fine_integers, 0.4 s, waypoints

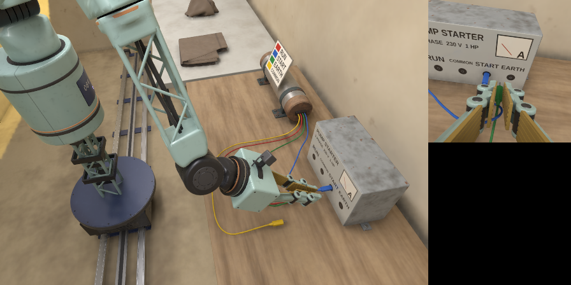R 817 -632 100, 82 2 -57, 1 -100 -1, 12. Camera 553 -990 740, 5 68 -73, 99 -15 -8
81717,-63181,9976,-27717,-86,-14427,1159

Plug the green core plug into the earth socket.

85022,-65683,7175,-27681,-166,-14696,0
